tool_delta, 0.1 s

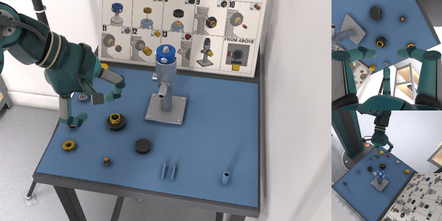R -150 506 481, 13 97 20, -98 16 -11, 53, tips 0 -34 140, 30 17 140, -30 17 140. Base. Camera 613, 0 74 67, 100 1 0

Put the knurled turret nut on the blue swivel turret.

R520547529488511484501t500499499i500500499m500500500 B500500500
